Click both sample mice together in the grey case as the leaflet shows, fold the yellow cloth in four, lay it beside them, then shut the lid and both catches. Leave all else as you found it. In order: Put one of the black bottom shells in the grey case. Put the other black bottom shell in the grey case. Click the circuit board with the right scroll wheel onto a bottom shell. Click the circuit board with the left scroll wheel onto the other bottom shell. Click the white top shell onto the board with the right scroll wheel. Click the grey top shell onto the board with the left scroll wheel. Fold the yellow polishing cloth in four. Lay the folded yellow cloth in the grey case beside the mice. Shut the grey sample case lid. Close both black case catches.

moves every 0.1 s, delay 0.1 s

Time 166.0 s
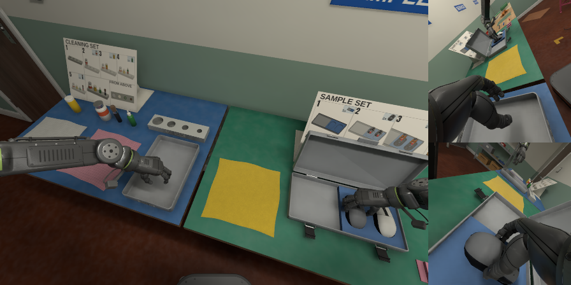C552 R625675314499600494406501534052t511499605i521564606m505564604r491536547l482535543e623581263 L454652326500600499402500480035t513485605i520437605m505436606r492466556l482467550e390564281 E500552

R499501499501497499500t507514501i498490498
R497502500503494499500
R497502500502494499500
hold
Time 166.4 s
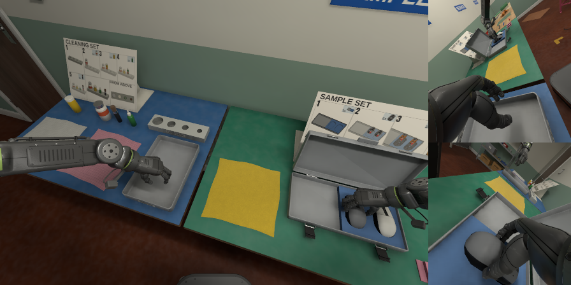C552 R625675314500600496405501530053t513498605i520564606m505564604r491536547l482535543e623581263 L454652326500600499402500480035t513485605i520437605m505436606r492466556l482467550e390564281 E500552

hold
hold
R503500499501499501500t502508501i500496499m500499500
R507498499502498501500t499500500i500500501m500501500
R507497499t500499500i500501500
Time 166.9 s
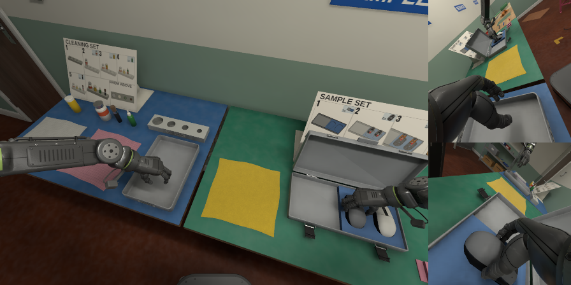C552 R625675315500600497404501528053t514498605i520564606m505563604r491536547l482535543e623582264 L454652326500600499402500480035t513485605i520437605m505436606r492466556l482467550e390564281 E500552

R505496499t499497500i499500500m500501500
R504492499t500496500i499499499m500501500
R502489499t500496500i499500500m500501500
R502490499i500501500m500502500
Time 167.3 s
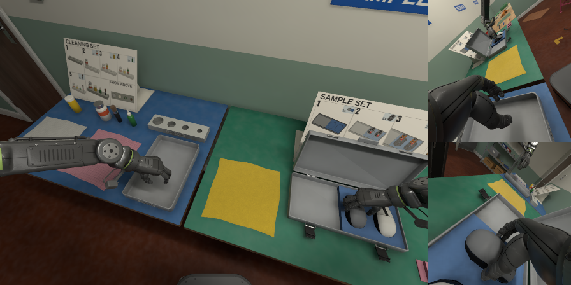C552 R626674314499600498404500526060t513496605i520568606m505567605r491536547l482535543e623582264 L454652326500600499402500480035t513485605i520437605m505436606r492466556l482467550e390564281 E500552

R500494499t500501500
Rt500503500
Rt500504500
Rt500504500i500505500m500506501r500499504l500499503
